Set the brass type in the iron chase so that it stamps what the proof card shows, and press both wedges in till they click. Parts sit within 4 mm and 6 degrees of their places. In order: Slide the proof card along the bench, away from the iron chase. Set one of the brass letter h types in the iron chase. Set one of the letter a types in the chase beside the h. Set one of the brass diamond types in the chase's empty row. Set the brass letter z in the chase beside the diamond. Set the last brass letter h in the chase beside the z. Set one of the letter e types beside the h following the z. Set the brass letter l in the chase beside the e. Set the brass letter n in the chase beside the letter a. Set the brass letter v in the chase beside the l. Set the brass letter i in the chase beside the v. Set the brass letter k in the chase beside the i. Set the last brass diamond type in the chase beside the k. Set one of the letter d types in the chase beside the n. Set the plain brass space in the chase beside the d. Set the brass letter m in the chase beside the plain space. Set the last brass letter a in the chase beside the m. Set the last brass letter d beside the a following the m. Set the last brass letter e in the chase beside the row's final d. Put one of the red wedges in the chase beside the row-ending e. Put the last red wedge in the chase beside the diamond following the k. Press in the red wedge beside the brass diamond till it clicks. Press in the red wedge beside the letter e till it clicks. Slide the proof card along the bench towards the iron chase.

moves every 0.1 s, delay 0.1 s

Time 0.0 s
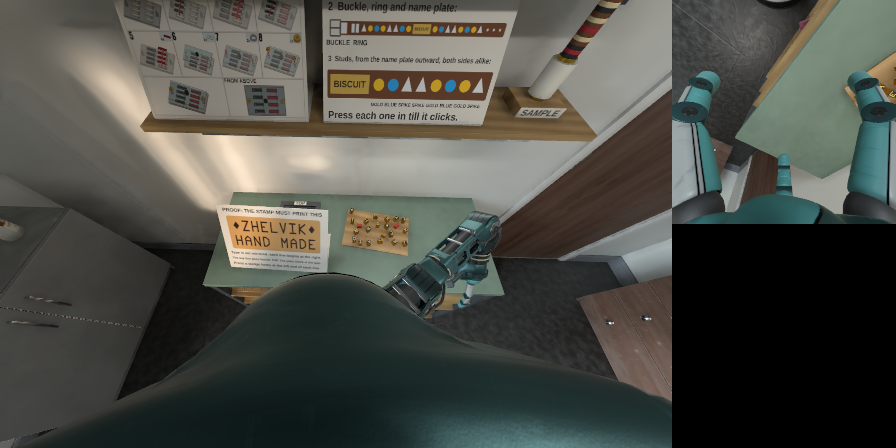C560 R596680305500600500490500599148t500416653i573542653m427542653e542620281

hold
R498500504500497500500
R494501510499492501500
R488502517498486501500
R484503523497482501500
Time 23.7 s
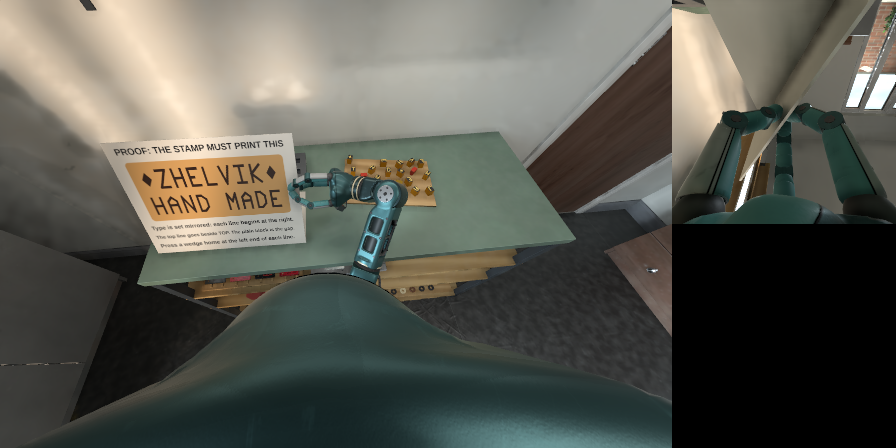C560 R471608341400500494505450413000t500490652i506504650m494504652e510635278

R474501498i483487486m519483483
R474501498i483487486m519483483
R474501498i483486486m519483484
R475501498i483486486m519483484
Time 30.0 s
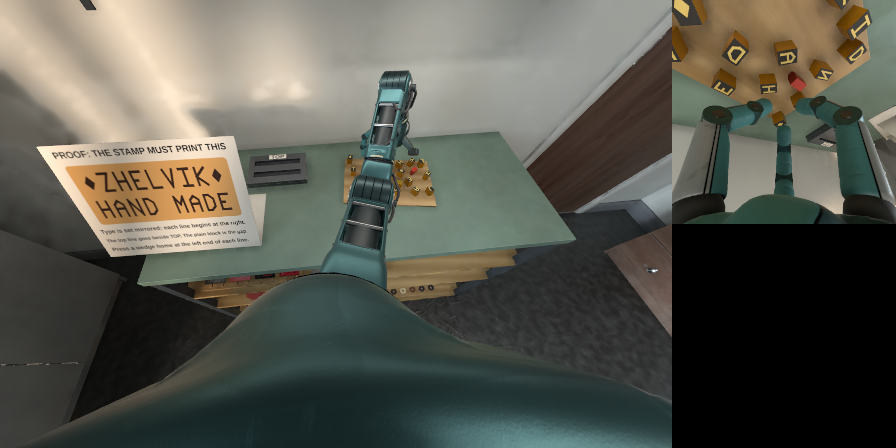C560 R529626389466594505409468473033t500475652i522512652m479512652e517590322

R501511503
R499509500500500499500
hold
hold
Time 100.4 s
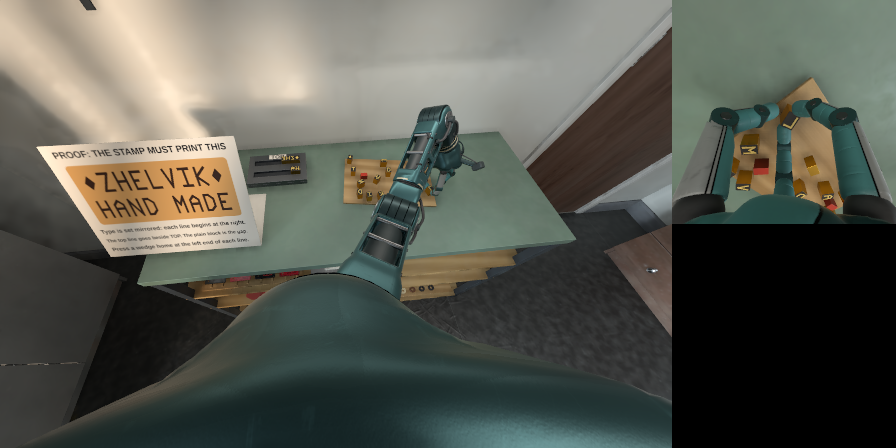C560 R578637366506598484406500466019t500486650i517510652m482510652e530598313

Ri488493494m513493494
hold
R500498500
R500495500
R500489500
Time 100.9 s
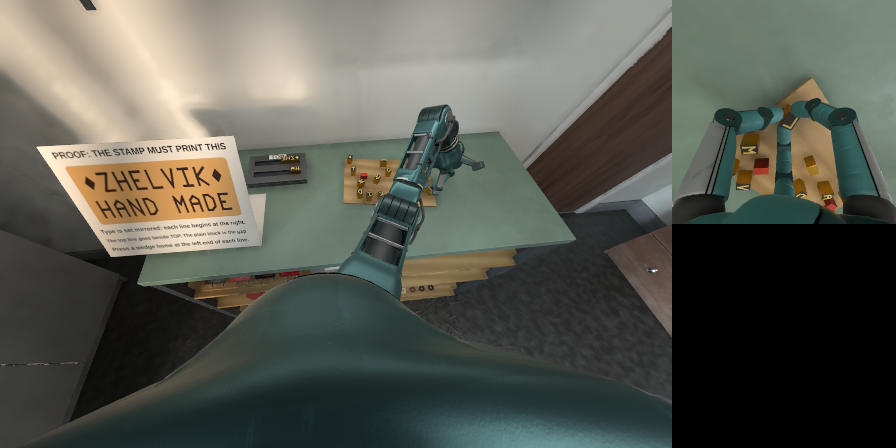C560 R578637366506598483406500466016t500490648i516509651m483510652e530598313

R500481500
R496477503502503501500
R488477509505507504500
R477482517508513508500
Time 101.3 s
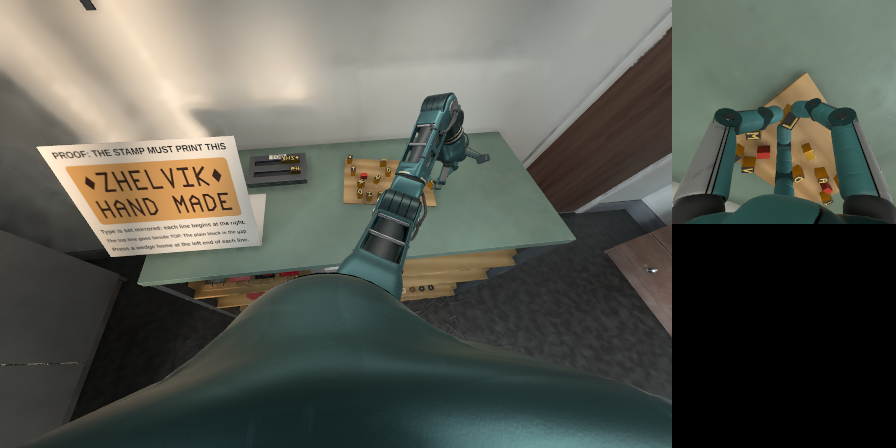C560 R577629367504599485405499469016t500490648i516509651m483510652e531595314

R467489525512519512500
R461495530513524514500
R458497531513527515500
R457498531512528516500
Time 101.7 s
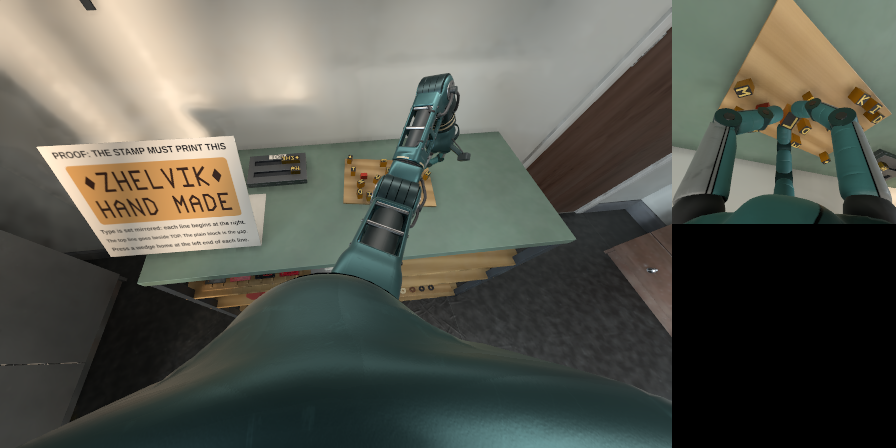C560 R563625379485599504401486497016t500490648i516509651m483510652e529588318

R456498531510528516500
R457498529508528515500
R457499528507528515500
R458500527506528514500
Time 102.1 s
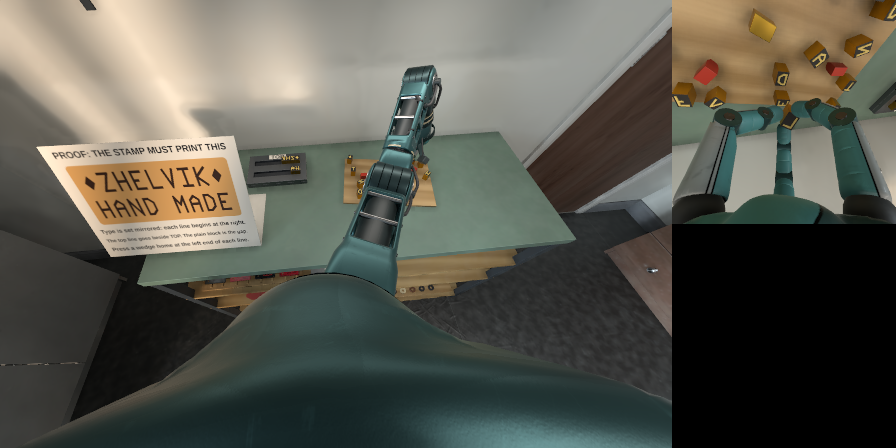C560 R544624392471592527413463532016t500490648i516509651m483510652e525583322

R458500525504528514500
R459500523503528513500
R459500521502528513500
R460500519501528512500
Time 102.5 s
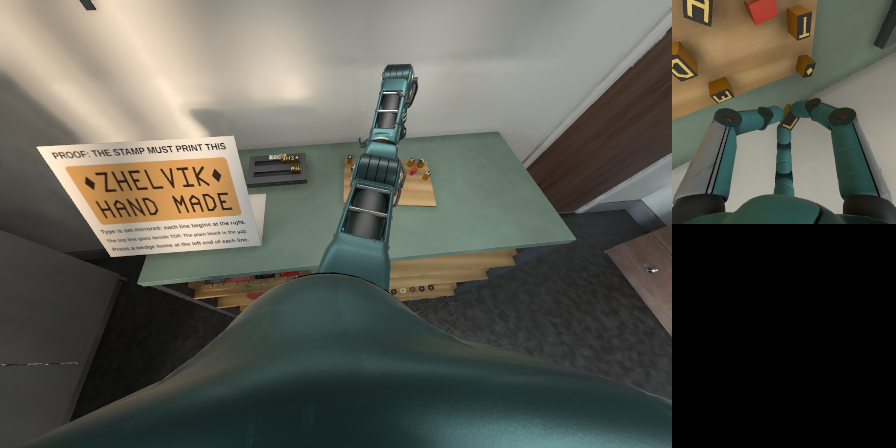C560 R526624403469584545441446560016t500490648i516509651m483510652e519580325

R460500517499528511500
R460500514498528511500
R461499511498528511500
R462500508497527510500
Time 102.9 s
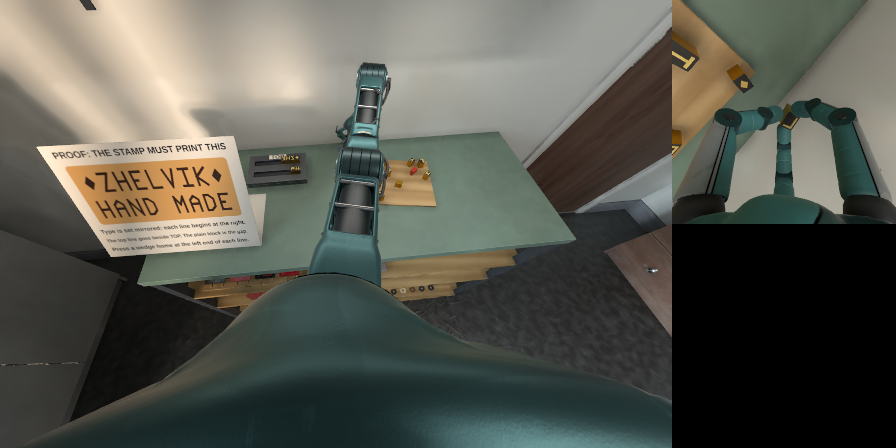C560 R509624410476580556479440577016t500490648i516509651m483510652e511578327

R463500506496527510500
R462499503495527510500
R462499500494528509500
R462499498493527509500
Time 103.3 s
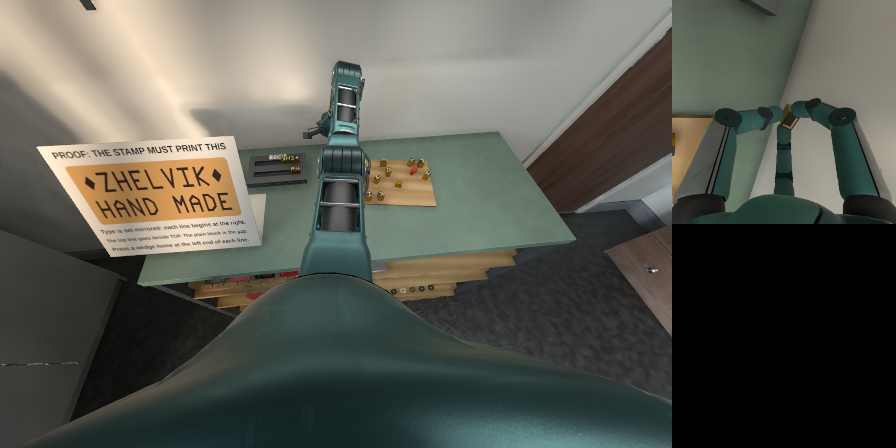C560 R494624413488581558519445581016t500490648i516509651m483510652e502577328

R463498496493527509500
R463498493492528509500
R463498491491528510500
R463499490491528510500
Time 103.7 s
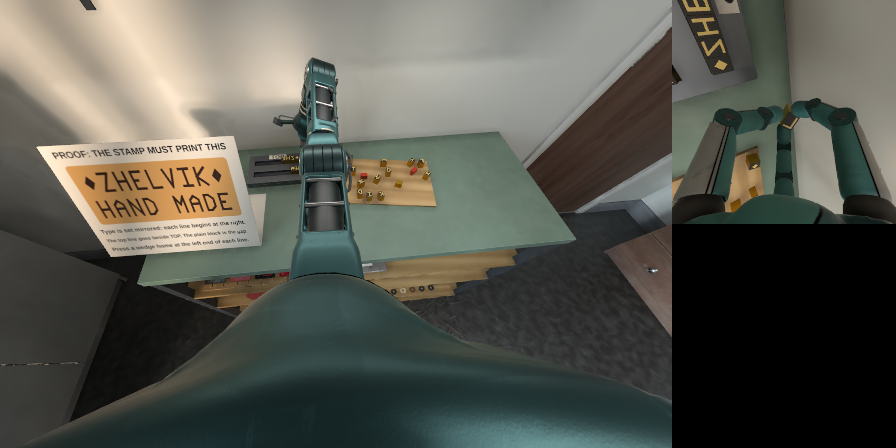C560 R478624410500586551556458571016t500490648i516509651m483510652e493577328

R463499488491529510500
R462499486490529511500
R463500485489529512500
R465501485488527512500
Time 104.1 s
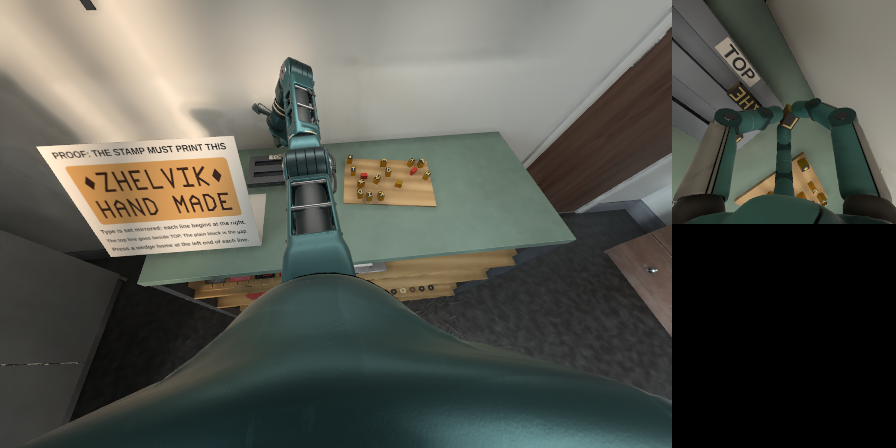C560 R462624405504593537586478545016t500490648i516509651m483510652e486578327

R469501486488524511500
R474502488490520509500
R478504490492516508500
R485508493495511505500
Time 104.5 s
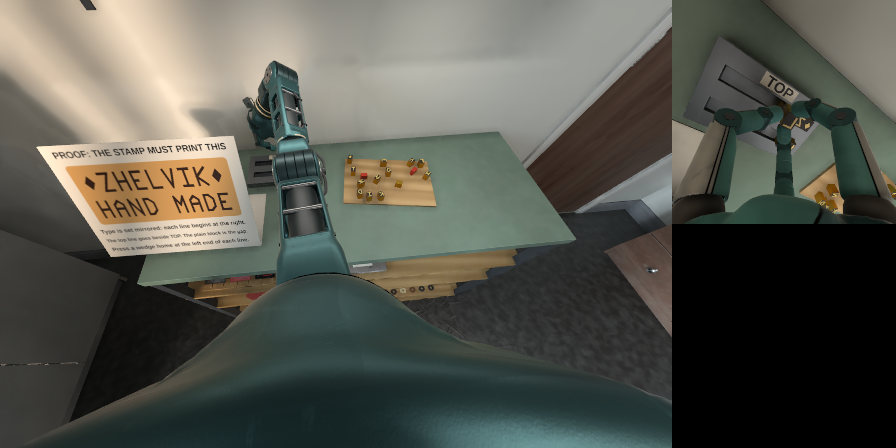C560 R449625399500598521599496516016t500490648i516509651m483510652e481579326

R494511496497505503500
R499510499
R501505500
hold
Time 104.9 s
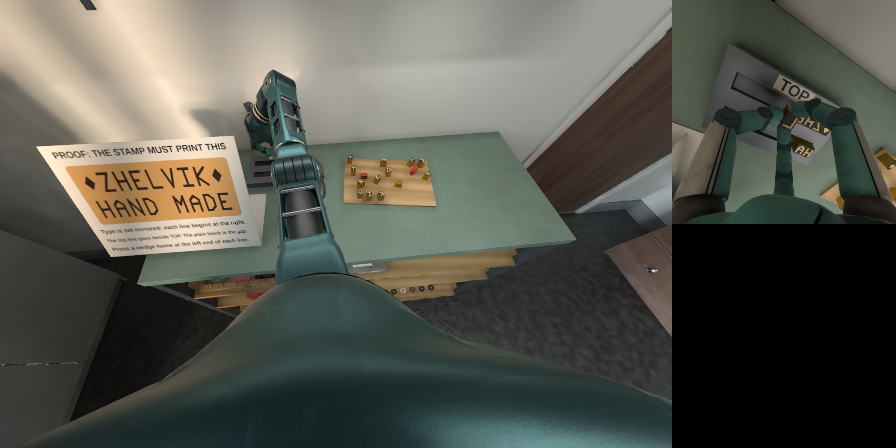C560 R447629397498599517600501509016t500490648i516509651m483510652e480581325

hold
hold
R501503501500500499500
R501507501
R501509501
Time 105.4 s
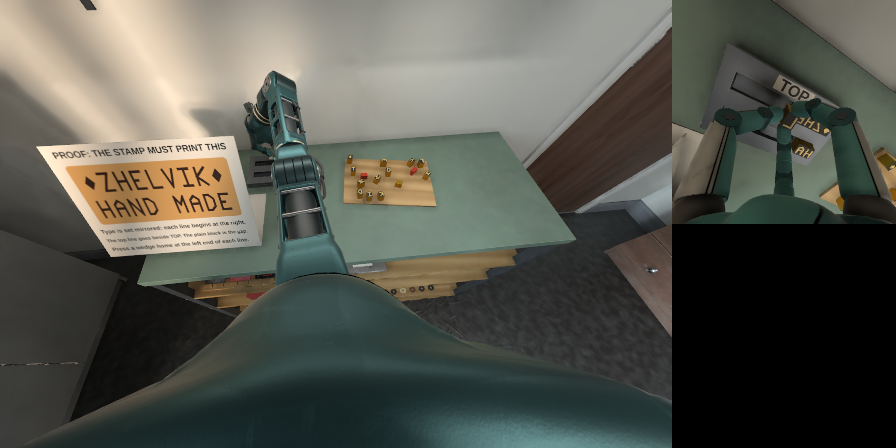C560 R447629398498599517600500509016t500490648i516509651m483510652e480581325

R501510500
R501508500
R501507500
R502505500
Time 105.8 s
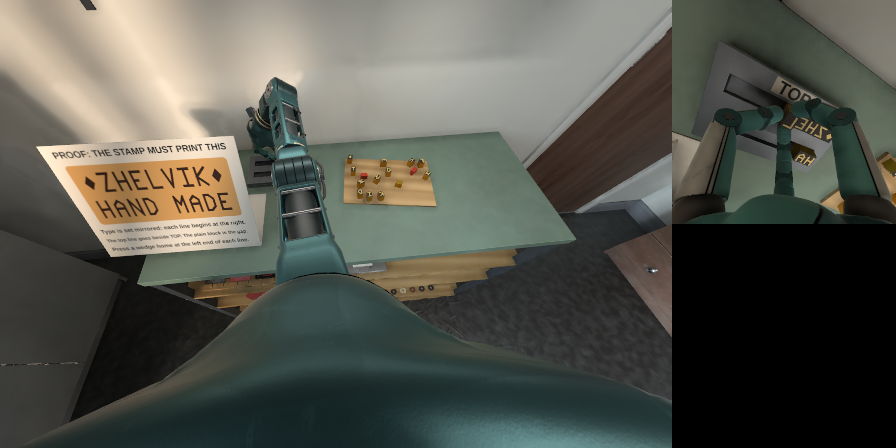C560 R447633398498599517600500509016t500490648i516509651m483510652e480582325

R503503500
R502502500
R501502500
hold
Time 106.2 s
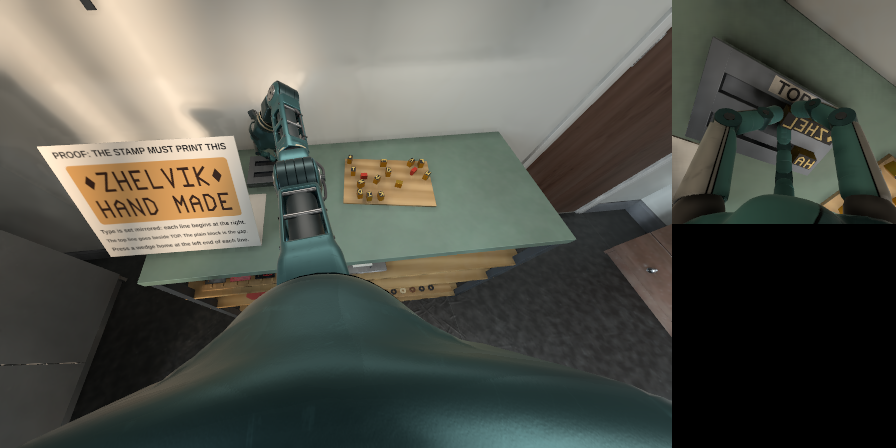C560 R448635398498599517600500509016t500490648i516509651m483510652e480582325

hold
Rt500499501i490494495m511494495
Rt500494502i496497498m505497497
Rt500488504i502501500m499501500
Rt500487504i505503501m496502501
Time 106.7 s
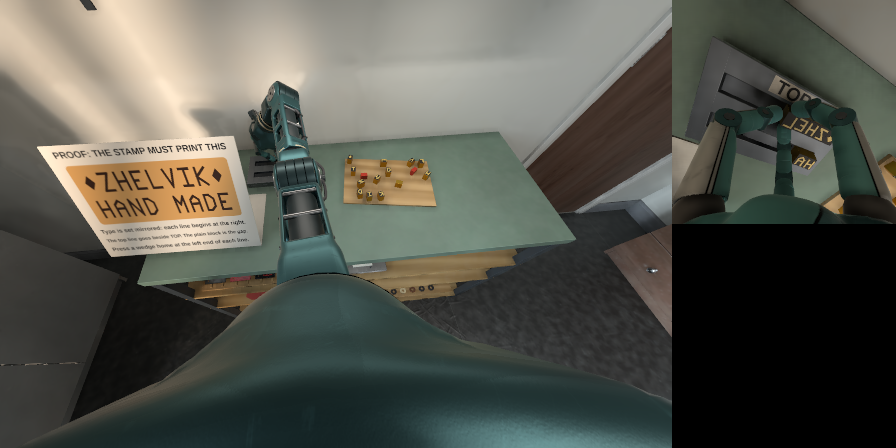C560 R448635398498599517600500509017t500488649i517510651m483510652e480582325

Rm496502501
Rt500496501i504502501m495503502
hold
Ri501500500m495503502
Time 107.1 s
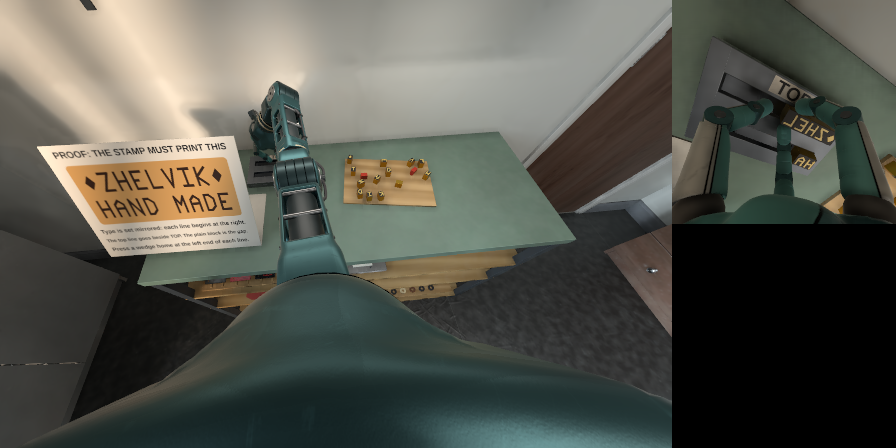C560 R448635398498599517600500509030t500476653i521512652m482511651e480582325

Ri499500500m494503502
hold
Rm494503502
R500497500m494503502
R500489500
R505482500500502500500
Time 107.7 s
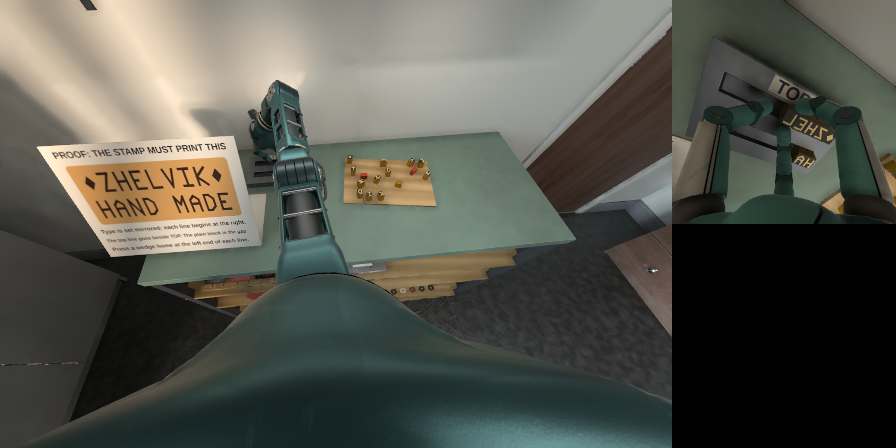C560 R448634398499599517600500509034t500476653i521512653m477513653e480582325

R514477499499505500500m502499500
R528480495496510501500m503498499
R542486492494516502500
R554493488494522503500m502499499
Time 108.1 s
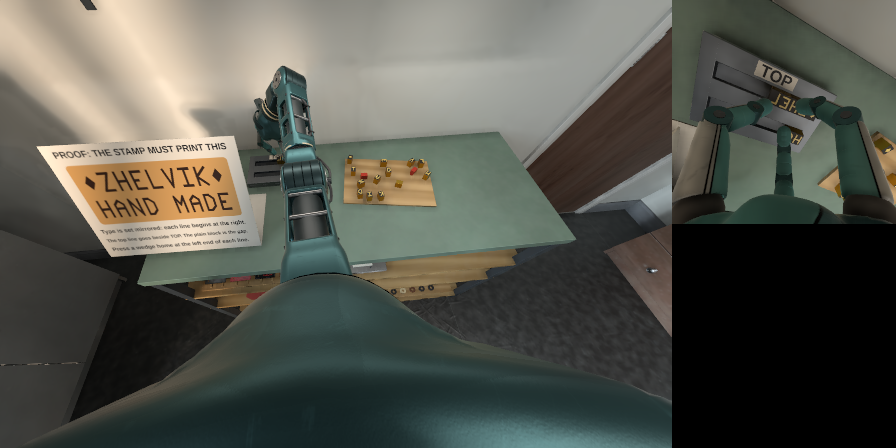C560 R456626396499599514600501499033t500476653i521512653m477513653e483584325

R561498485495526504500
R562501483497527504500
R563502481498528504500
R562502480499529505500
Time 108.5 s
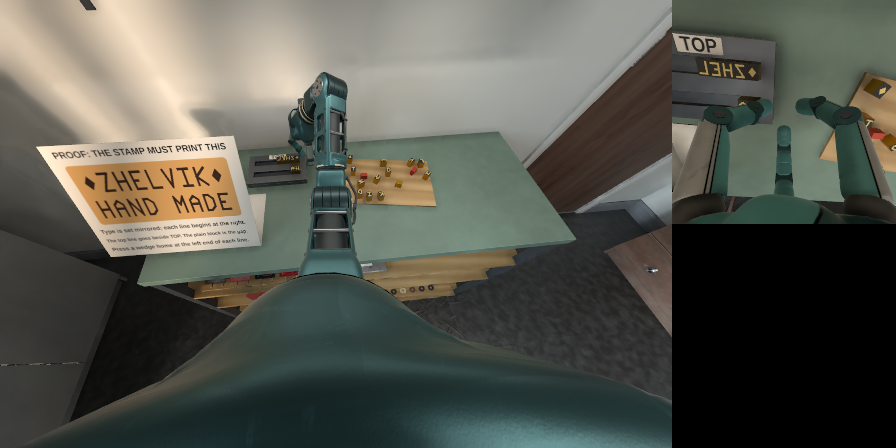C560 R481625390497600509592506462033t500476653i521512653m478513652e497598320

R562502478500530506500
R558501478502529506500
R553501479502528506500
R544502482502523505500
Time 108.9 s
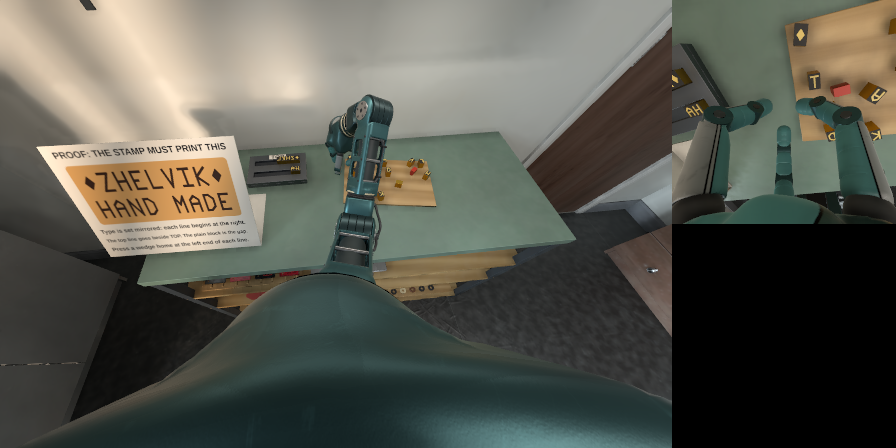C560 R506625380492599513567515427033t500476653i521512653m478513652e510610311

R535505486503518504500
R523508491502512503500
R510512496501506501500
R502511499
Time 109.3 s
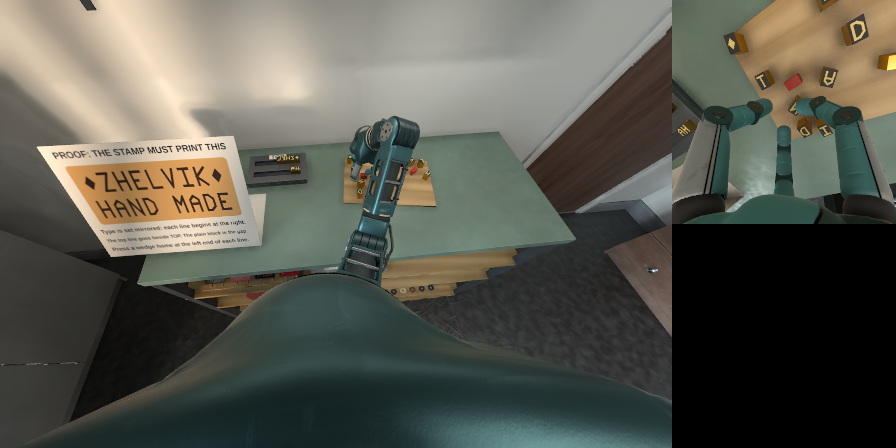C560 R519628375490598518547521414033t500476653i521512653m478513652e517617303

hold
hold
hold
R500504500
R500508500499500500500
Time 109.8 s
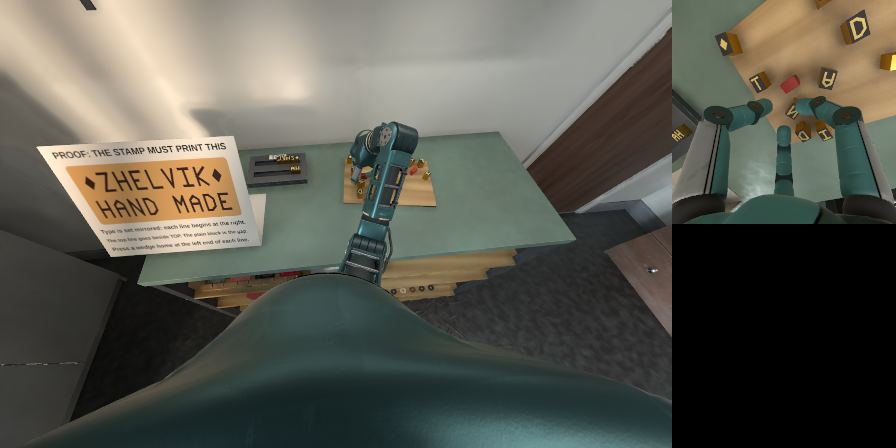C560 R519630375491598518547521414033t500476653i521512653m478513652e516619301

R500510500
R500510500
R500509500
R500507500t500503500i497498500m502499500
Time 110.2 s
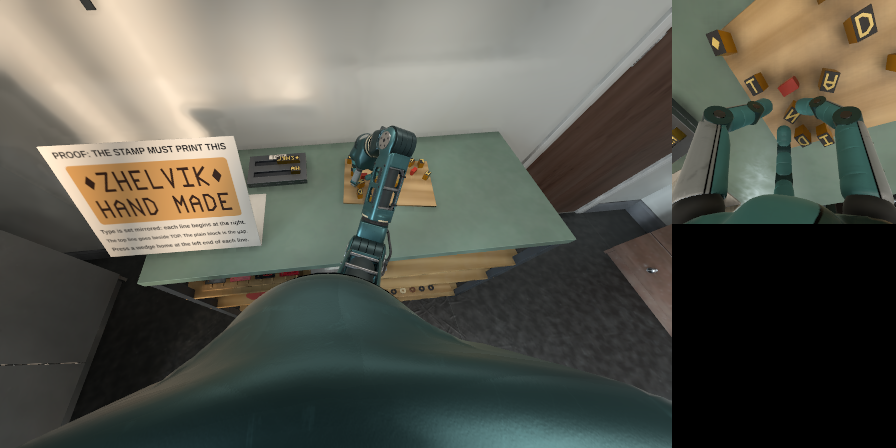C560 R519634375490598518547520414033t500476653i521512653m478513652e516620300

R500505500t500505500i495497500m504498500
R500503500t500505500m504498500
R500501500t500504500i496498500m504498500
Rt500501499i498499499m502499499
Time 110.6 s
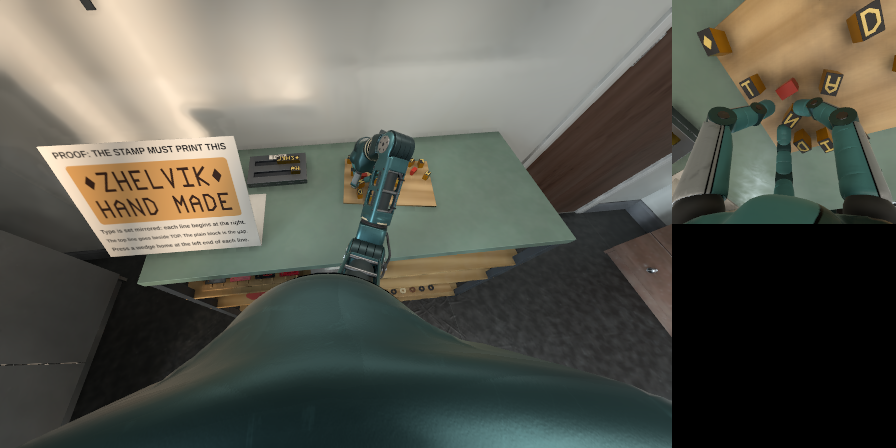C560 R519636375491598518547520414025t500480653i518510653m481511653e516621299

Rt500504498i494496497m506497497
Rt500507496i489494494m510494494
Rt500509496i486492492m513492493
R500500500
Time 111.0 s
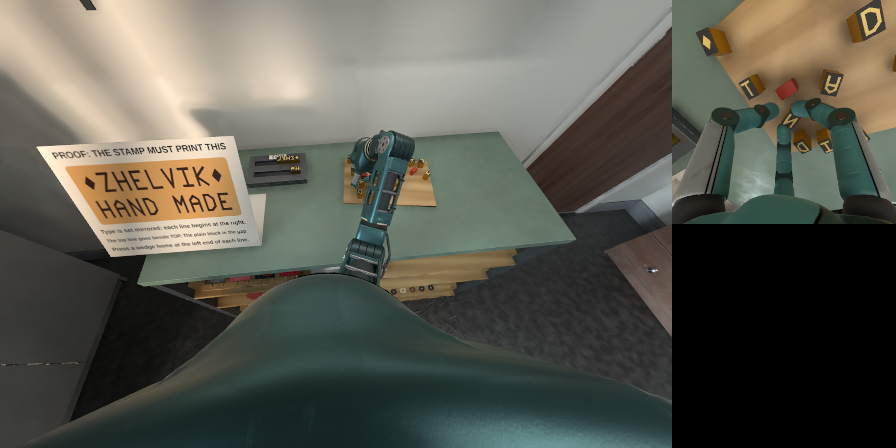C560 R519636375491598518547520414019t500486650i516510652m483510652e516621299

hold
hold
R500497500
R500493500
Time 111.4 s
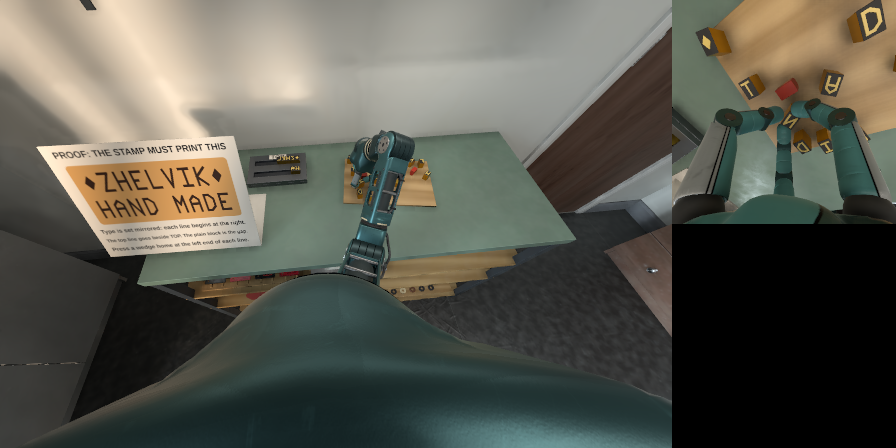C560 R519636375490598518547520414015t500491648i516509652m483510651e516621299

R500485500
R499479500500499500500
R493475502500495500500
R484475505499490499500
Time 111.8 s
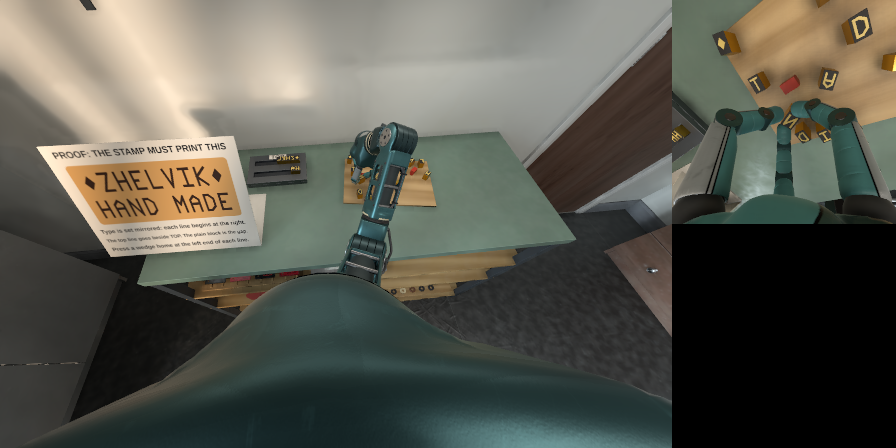C560 R519629375490598518548520415015t500491648i516509652m483510651e516619301

R469482508497482498500
R457489511496474498500
R450494512497470498500
R448496512498469499500
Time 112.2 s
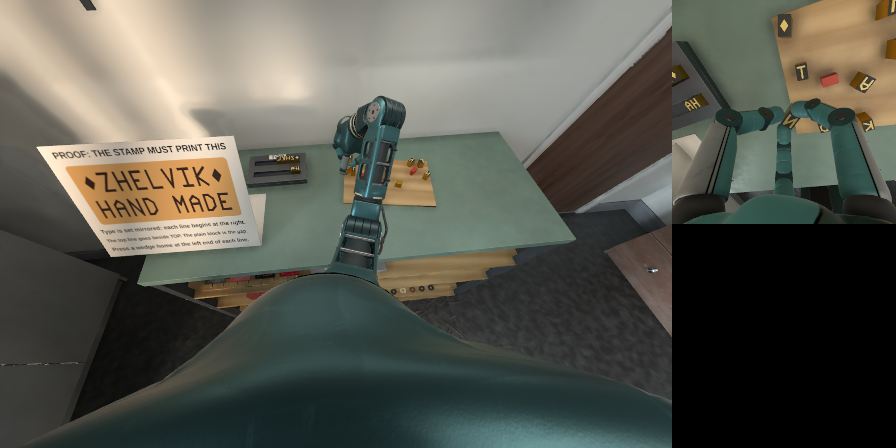C560 R505623379489599511572516432015t500491648i516509652m483510651e513611309

R446497511498469500500
R445497510499470501500
R444498508500471502500
R444499507500472503500
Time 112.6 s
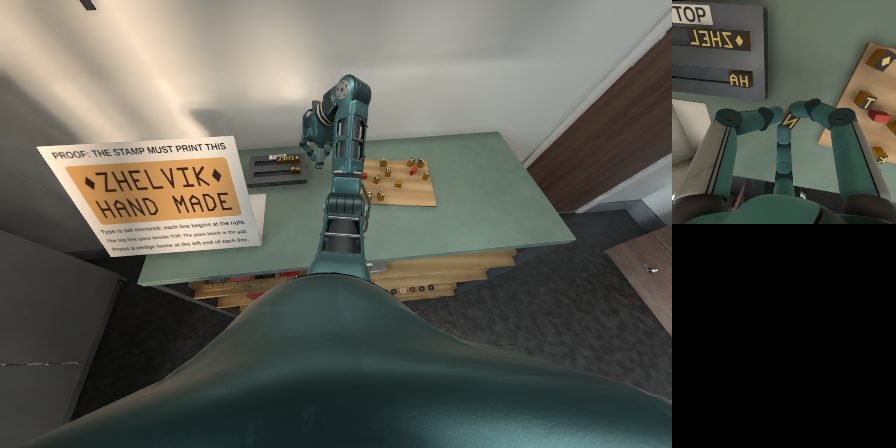C560 R482622383486599503594514469015t500491648i516509652m483510651e504601318

R448501506501475504500
R455503504502479505500
R465507502502485504500
R476510501501490503500
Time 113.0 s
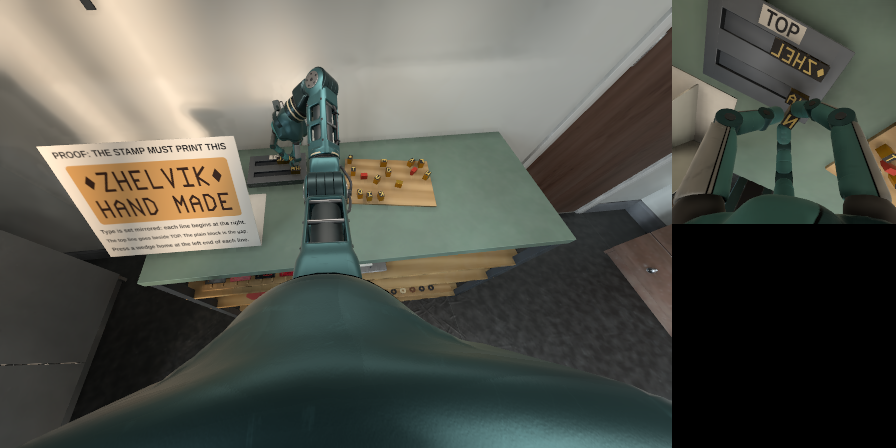C560 R461623385481598498598519503015t500491648i516509652m483510651e494590324

R487512500
R496511500
R500508500
hold
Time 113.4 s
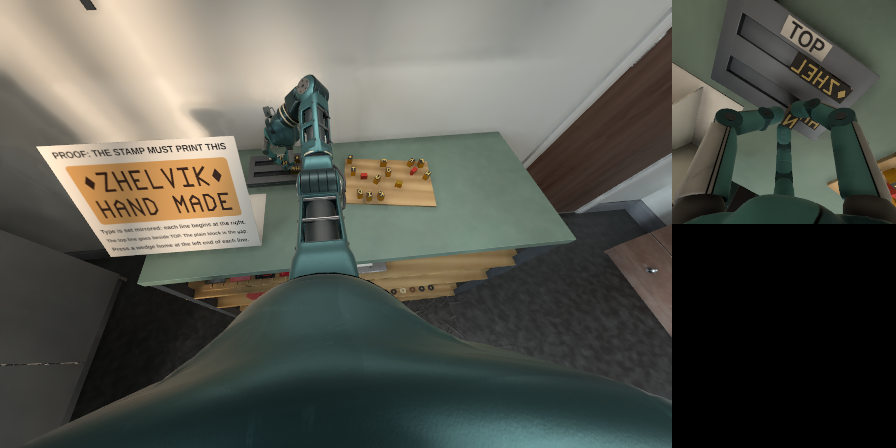C560 R456628385479598497597521509015t500491648i516509652m483510651e491589324

hold
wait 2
R501504501501500499500
R501508501
R500511500501500499500
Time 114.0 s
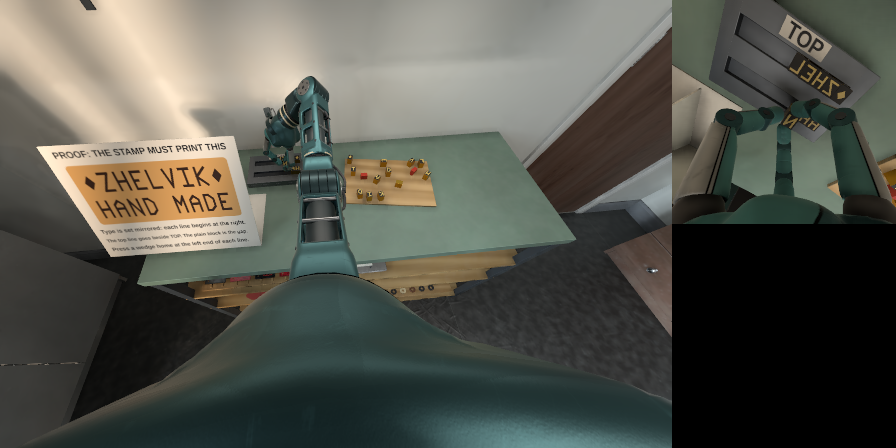C560 R456628386480598498597521509015t500491648i516509652m483510651e491589324

R500511500
R501509500
R502506500
R503503501
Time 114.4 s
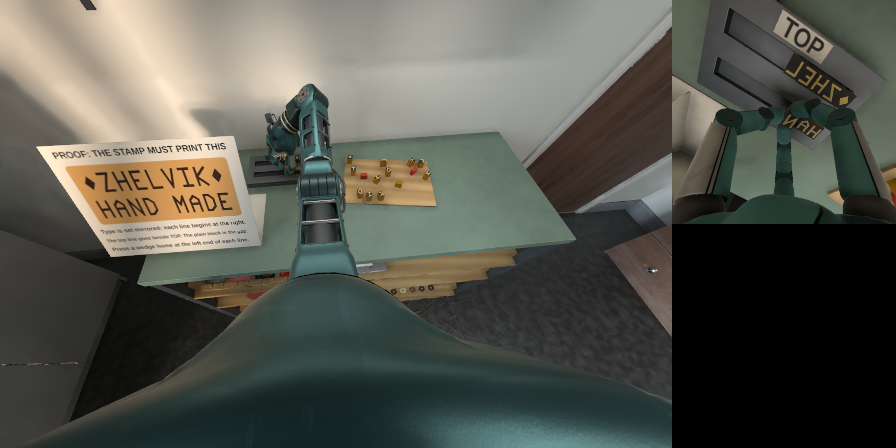C560 R456633386480598499598520509015t500491648i516509652m483510651e491591323

R503502501
R502502500
R501502500
hold
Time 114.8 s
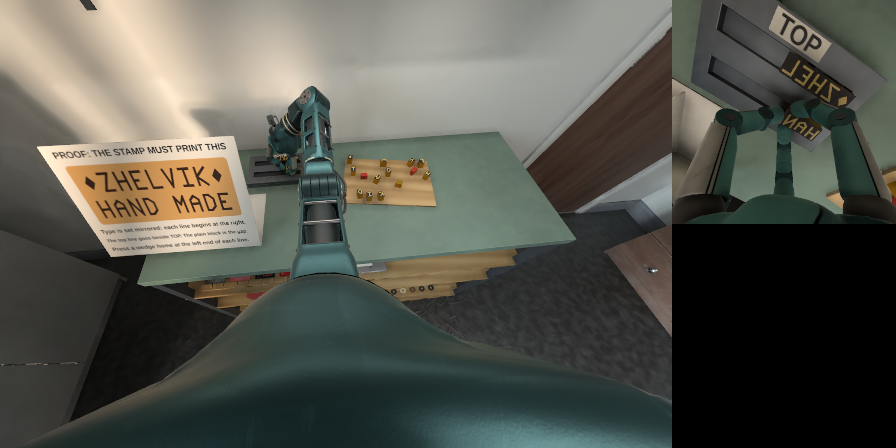C560 R457634386480598499598520509015t500491648i516509652m483510651e491591323

hold
R500500500
hold
Ri488493494
Rt500496501i492495496m508495496
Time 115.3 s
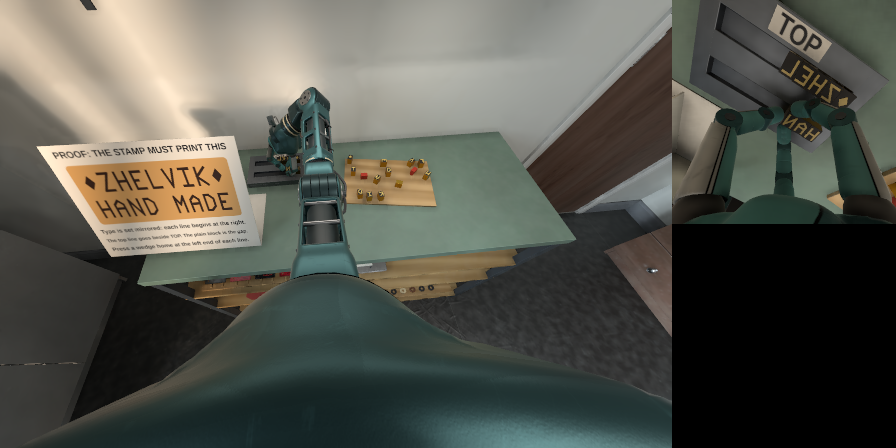C560 R457635386480598499598520509015t500491648i516509652m483510651e491591323

Rt500490503i499500499m502499499
Rt500486505i504503501m497502501
Rt500488504i505503501m496502501
Rt500493502i505503501m496502501
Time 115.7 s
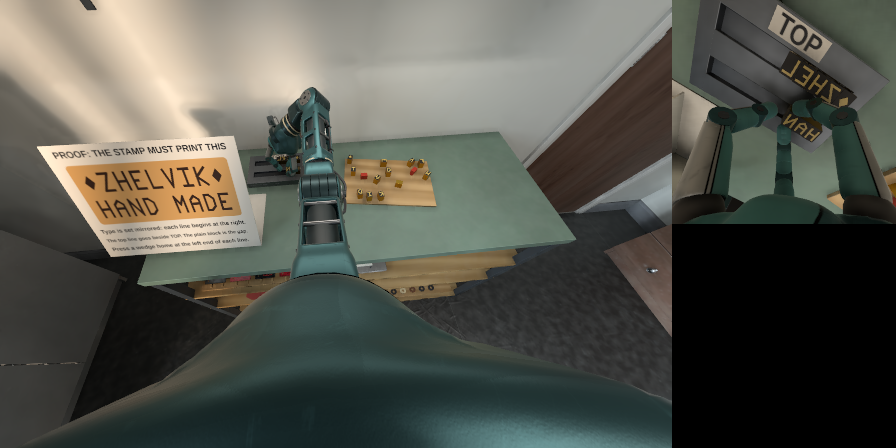C560 R457635386480598499598520509025t500480652i518511652m481511652e491591323

Ri503502500
Ri501500500m499500500
hold
hold
R500492500t500502499i498499499m502499499
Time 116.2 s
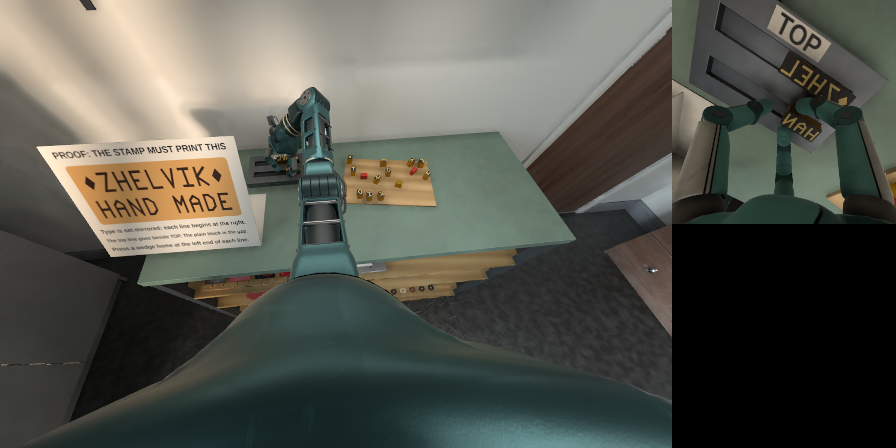C560 R457635386480598499598520509033t500475653i522512652m479512652e491591323

R502484500t500505498i494496497m506496497
R509480502501500499500t500502499i498499499m502499499
R519481505t500504499i494497498m505497498
R534486508502500498500t500507498i491495497m508495497
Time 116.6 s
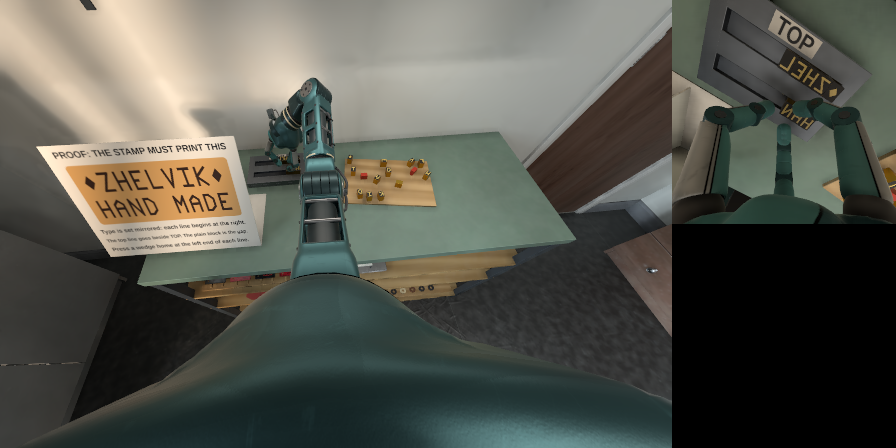C560 R460628387481598500598519510025t500479651i518510651m482510651e492590324

R546491510504500496500t500509497i489494495m511494495
R555495510505501495500t500497502i504502503m496502503
R559497510505501495500t500493503i508505504
R561499510505501495500
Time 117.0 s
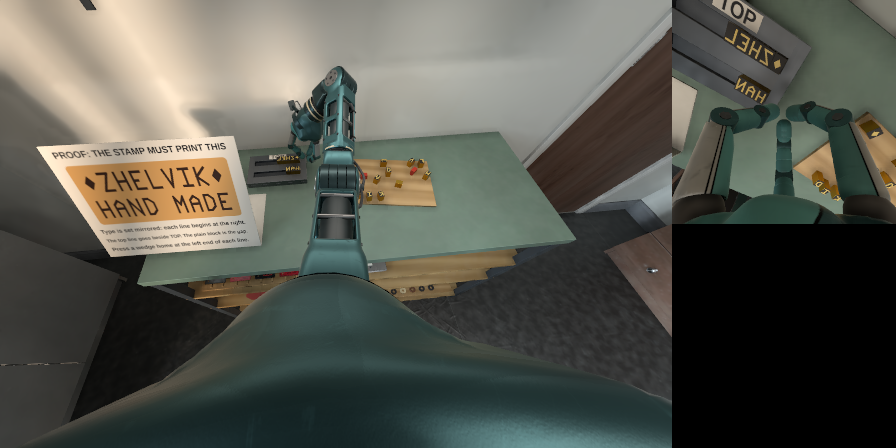C560 R480625391486599505599513510014t500483651i512507650m487507650e500587325

R561500510506502494500
R561501508507503494500
R561501507507503494500
R560501506507503494500
